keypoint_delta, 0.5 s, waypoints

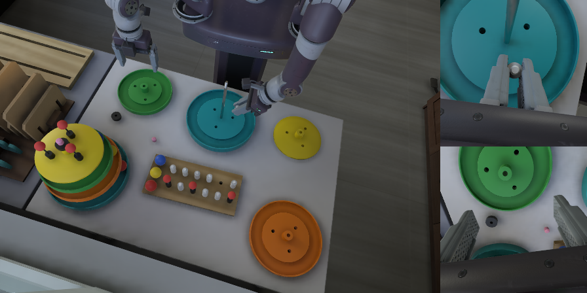R -202 704 618, 0 100 0, 99 0 -16, 94. L 122 800 528, -56 82 12, 21 1 98, 17. Base. Camera 887, 7 90 43, 100 -8 0

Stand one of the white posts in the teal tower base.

R499500499 L491518502498500492501500507 B500500500
